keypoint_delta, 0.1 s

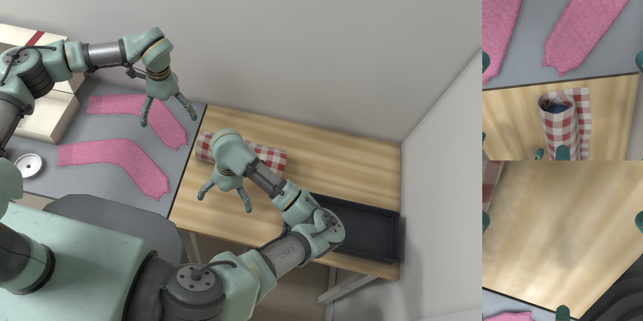R 0 946 423, 0 100 0, -25 0 -97, 142, tips 0 -82 147, 71 41 146, -71 41 146. L -181 845 636, 1 100 0, -17 0 98, 142, tips 0 82 146, 71 -41 146, -71 -41 146. Base. Camera 1010, 3 87 48, 100 -4 0

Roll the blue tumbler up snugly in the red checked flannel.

R500530503501500500501500500t500500500i500500500m500500500 L498500500498501499501500500t500500500i500500500m501500500 B500500500
